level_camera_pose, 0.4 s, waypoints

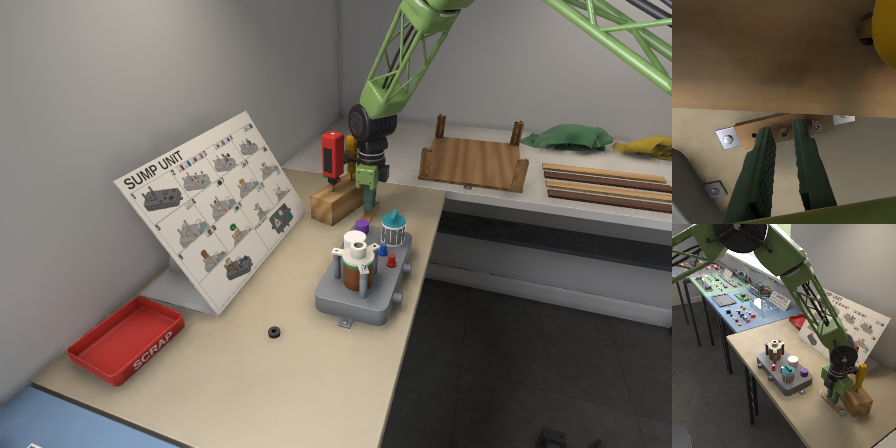R 81 531 913, 0 100 0, 34 0 94, 19. Camera 546, -1 53 85, 100 2 0
R520633478500600500534500594019

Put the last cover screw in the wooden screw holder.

R520616471500600500534500594019
